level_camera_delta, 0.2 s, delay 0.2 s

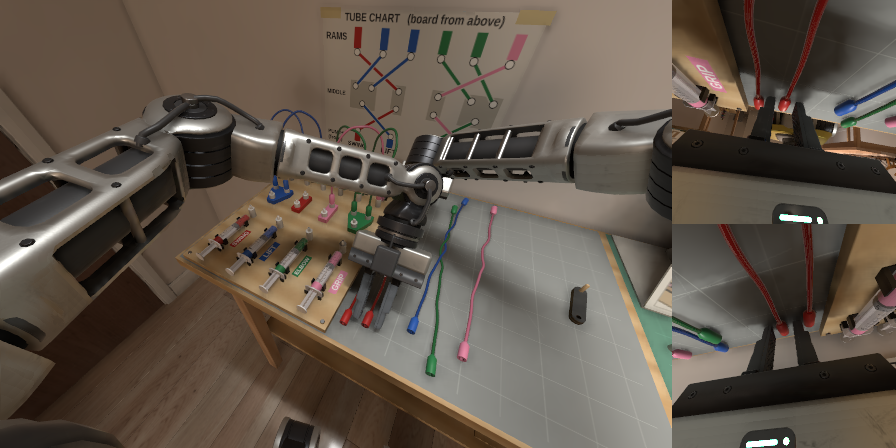R 220 362 503, 30 77 57, -88 0 47, 25. L 52 362 181, -30 77 -57, 88 0 -47, 24. Base. Head 13 43. Camera 379, 0 68 73, 100 0 0

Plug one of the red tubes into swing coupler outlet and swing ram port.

R500504500500500500500 L500504501500500500500 B500500500
